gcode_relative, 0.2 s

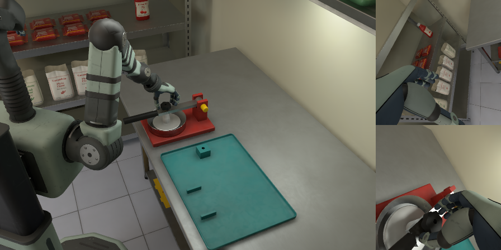R 467 -240 129, 0 -1 -100, 82 -57 0, 48, tips 12 9 104, 18 69 105, 4 70 105, -10 70 102. L 428 344 320, 0 0 -100, -100 0 0, 81, tips 13 10 103, 18 -89 104, 3 -89 105, -11 -90 102. Base. Camera -524 -677 915, 73 26 -64, 33 -95 -1

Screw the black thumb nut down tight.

T1 G91 G1 X-0.6 Y0.3 Z0.1 A0.0 B0.2 C22.6 S48.2
T2 G91 G1 X0.0 Y-0.4 Z0.1
